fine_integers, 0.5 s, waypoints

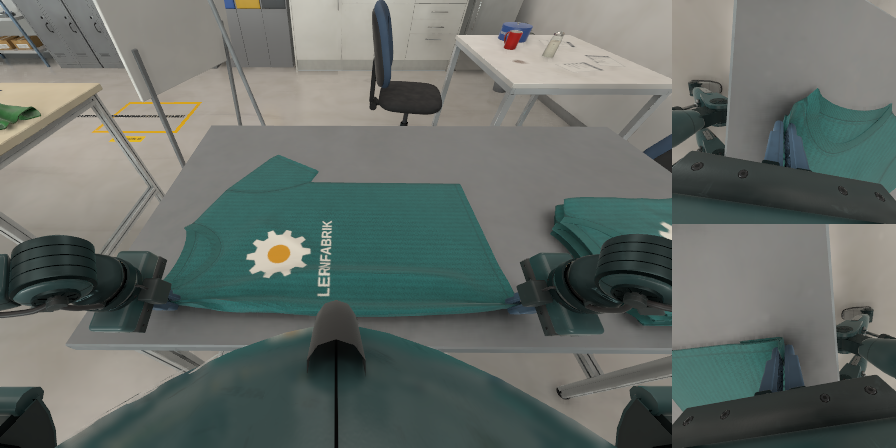R 298 -321 824, 23 1 -97, -97 1 -23, 5. L 305 300 822, 26 0 -96, 96 0 26, 4. Base. Head 0 49. Camera 108 0 1261, 66 0 -75, 0 -100 0
29806,-32131,82367,-20838,21018,-2429,460,30534,30038,82169,20787,20772,2734,439,0,0,0,6,8494

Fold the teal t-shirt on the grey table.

29809,-32454,83309,-20841,21023,-2433,5755,30540,30380,83129,20788,20780,2745,4439,-52,-26,1,-1,8489
